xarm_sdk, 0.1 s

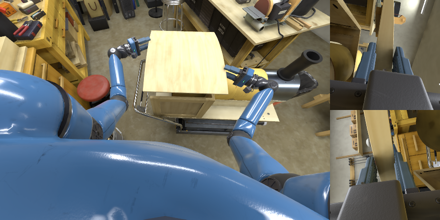R 625 -170 906, 24 97 0, 0 -1 -100, 32. L 730 309 906, 73 -69 0, 1 0 100, 31. Base. Camera 90 17 1390, 40 12 -91, 28 -96 0
right.set_servo_cartesian([624.7, -170.4, 906.2, -90.2, -0.3, -14.1])
right.set_gripper_position(287)
left.set_servo_cartesian([729.9, 309.5, 905.9, 90.3, 0.2, 46.6])
left.set_gripper_position(276)
base.move(0.0, 0.0, 0.0)

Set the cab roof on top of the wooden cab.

right.set_servo_cartesian([624.0, -170.6, 891.8, -90.3, 0.3, -14.2])
right.set_gripper_position(0)
left.set_servo_cartesian([730.2, 309.5, 891.4, 90.0, -0.7, 46.7])
left.set_gripper_position(0)
base.move(0.0, -0.1, 0.0)
